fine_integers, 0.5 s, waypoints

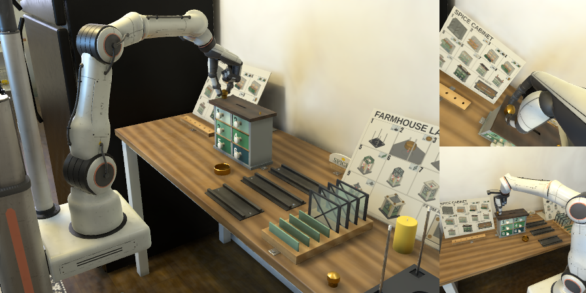R 660 223 235, 0 1 -100, 100 1 0, 10, tips 17 45 177, 26 89 178, 9 63 99, -14 58 88, -31 57 79. Base. Camera -218 -1162 694, 48 78 -39, 85 -53 -2
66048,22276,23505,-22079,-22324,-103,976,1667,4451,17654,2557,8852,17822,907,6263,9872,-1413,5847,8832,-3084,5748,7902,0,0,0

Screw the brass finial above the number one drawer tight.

65999,22298,23509,-22083,-22303,-71,1729,1830,3983,17580,2475,9395,17765,906,6256,9796,-1418,5847,8855,-2983,5760,7813,-12,17,1
